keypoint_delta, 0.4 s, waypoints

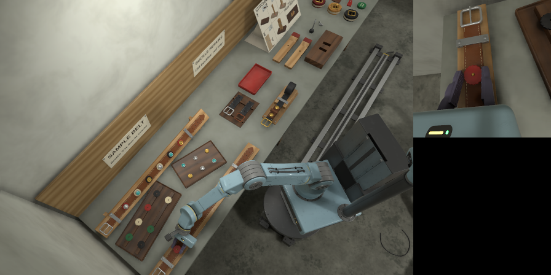R -211 1382 132, -44 61 -66, -83 0 56, 34. Base. Camera 1419, -4 89 44, 100 5 0

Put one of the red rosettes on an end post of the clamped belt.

R500500501509500493490500505
